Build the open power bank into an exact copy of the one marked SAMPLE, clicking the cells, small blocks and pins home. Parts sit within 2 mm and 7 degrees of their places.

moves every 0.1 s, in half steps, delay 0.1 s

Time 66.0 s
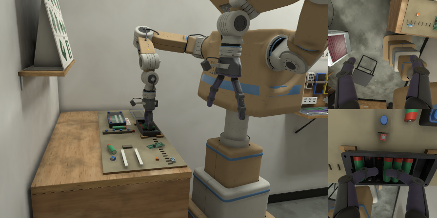C514 R484597538500600501473499596014t500483630i500514627e474495579 L545544435500600500458500591126t500575646i500426647e585461401

Ri500504506
hold
Ri500505507
R502496501i500506508
R502484501500502500500t500494500i500514508
R499474502500516500500t500484501i500529508
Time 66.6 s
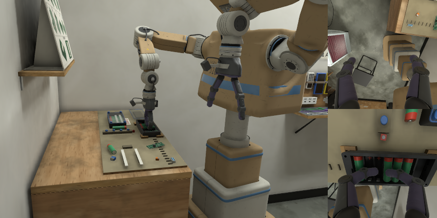C514 R484596537500600500473500596015t500483630i500515629e474494580 L545544435500600500458500591126t500575646i500426647e585461401

R493464502500532500500t500481509i500543515
R478460504500550500500t500479515i500523512
R461464505500562500500t500487513i500506507e503478518
R449474503500568500500i500492501
R444484504500568500500
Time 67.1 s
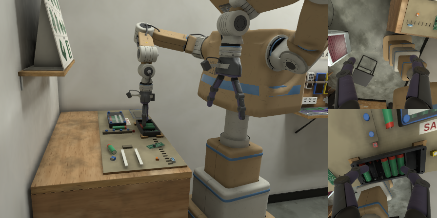C514 R479588538500600500508500600076t500458644i500551647e474489583 L545544435500600500458500591126t500575646i500426647e585461401

R442490505500568500500
R442494505500568500500t500498500
R444496504499568502500i500499500
R443498503499570502500
R444498504500564500500
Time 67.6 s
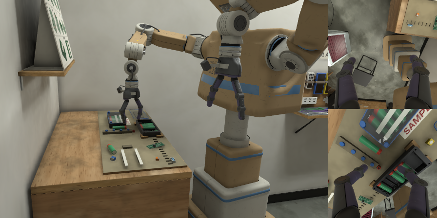C514 R463586539501600500567500575072t500456646i500545646e474491585 L545544436500600500458500591126t500575646i500426647e585461401

R451500504502560501500
R461506503501550502500
R474512503499536502500
R489518503499520502500
R499520502
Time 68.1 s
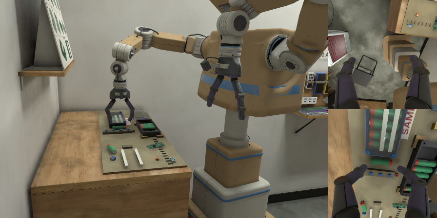C514 R451588539501600500595499533072t500455646i500544646e473495583 L545544435500600500458500591126t500575646i500426647e585461401

R502518501
R502510501
hold
hold
R502498501
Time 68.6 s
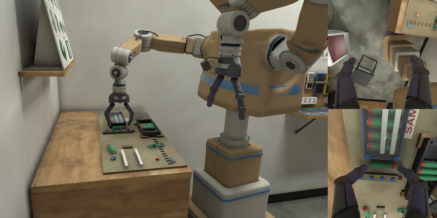C514 R450592539500600500595500530072t500455646i500544646e473498582 L545544435500600500458500591126t500575646i500426647e585461401

hold
R504500501
R504504501
R504510501500502500500
R504514501
R502516501
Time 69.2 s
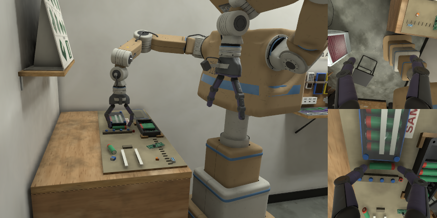C514 R451594539500600500596500529072t500455646i500544646e473499582 L545544436500600500458500591126t500575646i500426647e585461401

R502512501
R504506501
hold
hold
R502498501t500504495i500495493
Rt500505494
